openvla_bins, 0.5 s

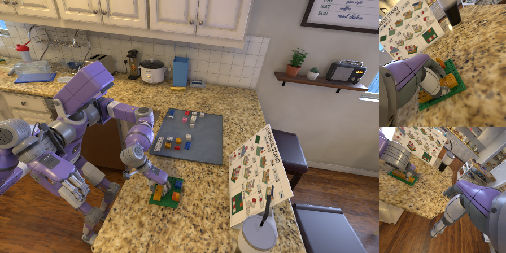R -378 189 608, -8 81 58, 96 22 -18, 96, tips 15 -12 123, 21 106 124, 4 106 125, -13 107 122. L -140 292 865, -6 82 57, -99 -10 5, 25, tips 16 -26 124, 24 -66 125, 6 -66 125, -10 -43 56. Base. Camera 782, 8 -81 -58

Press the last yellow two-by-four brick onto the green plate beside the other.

128 128 128 128 128 128 255 128 128 128 128 128 128 128 128 128 128 128 128 127 136 133 128 128 128 27 128 128 128 128 128 128 128 128 128 128 128 128 128 128 128
